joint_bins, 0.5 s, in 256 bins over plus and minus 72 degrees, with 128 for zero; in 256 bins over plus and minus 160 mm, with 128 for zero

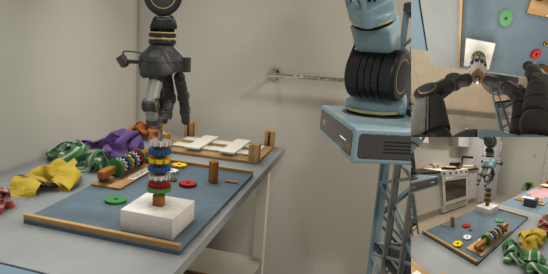R joints -50 26 -34 111 19 49 108, 610 230 1033, 0 0 -100, -21 -98 0, 21, tips 0 -27 158, 30 100 174, 0 18 160, -30 100 174. Torso joints 508. Camera 495 1294 1243, 1 -98 -22, -100 -2 4

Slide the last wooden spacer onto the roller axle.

130 131 130 130 131 124 126 11 128 128 128 128 128 128 128 128 128 128 128 128 128
